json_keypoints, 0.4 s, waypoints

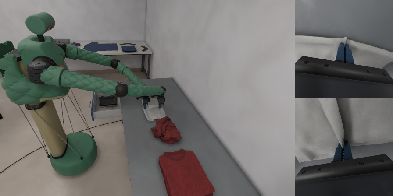R 1016 -113 815, 0 1 -100, 8 100 1, 4. L 855 -102 822, 0 0 -100, 8 100 0, 2. Base. Camera 569 -1282 1814, 21 79 -58, 98 -21 5
{"right": {"points": [1016.4, -114.0, 934.6, 1015.1, -125.2, 814.5, 1017.1, -101.3, 814.7]}, "left": {"points": [855.4, -101.8, 942.5, 856.2, -90.8, 822.5, 854.4, -112.6, 822.4]}, "base": [0.0, 0.0, 0.000]}

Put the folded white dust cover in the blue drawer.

{"right": {"points": [1016.4, -114.1, 942.1, 1015.4, -126.3, 822.0, 1017.4, -100.8, 822.1]}, "left": {"points": [855.4, -101.9, 949.3, 856.4, -92.1, 829.3, 854.6, -112.0, 829.3]}, "base": [0.3, 0.0, 0.000]}
